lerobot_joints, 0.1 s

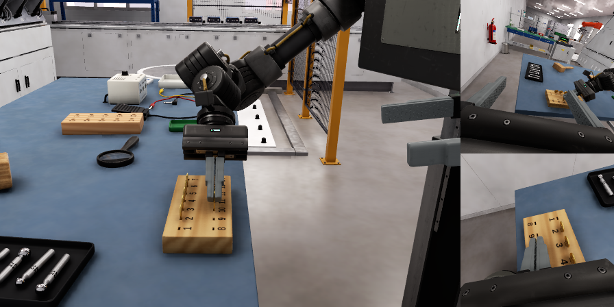R joints 45 17 -47 96 -63 -27 -120, 550 30 60, 27 70 -65, 93 -36 0, 1. L joints -17 52 23 144 -36 -18 -104, 450 313 239, 86 -49 -17, -49 -87 5, 110. Torso joints 764. Camera 770 628 361, -36 -87 -34, -93 37 2
{"right_j1.pos": 45.4, "right_j2.pos": 17.2, "right_j3.pos": -47.4, "right_j4.pos": 95.9, "right_j5.pos": -62.7, "right_j6.pos": -27.5, "right_j7.pos": -119.8, "right_grip.pos": 1, "left_j1.pos": -16.8, "left_j2.pos": 51.8, "left_j3.pos": 22.9, "left_j4.pos": 143.8, "left_j5.pos": -35.8, "left_j6.pos": -18.2, "left_j7.pos": -104.5, "left_grip.pos": 100, "t1.pos": 763.9}

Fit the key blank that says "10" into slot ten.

{"right_j1.pos": 44.9, "right_j2.pos": 17.2, "right_j3.pos": -47.6, "right_j4.pos": 95.3, "right_j5.pos": -61.7, "right_j6.pos": -27.4, "right_j7.pos": -121.0, "right_grip.pos": 0, "left_j1.pos": -16.8, "left_j2.pos": 51.8, "left_j3.pos": 22.9, "left_j4.pos": 143.8, "left_j5.pos": -35.8, "left_j6.pos": -18.2, "left_j7.pos": -104.5, "left_grip.pos": 100, "t1.pos": 763.9}
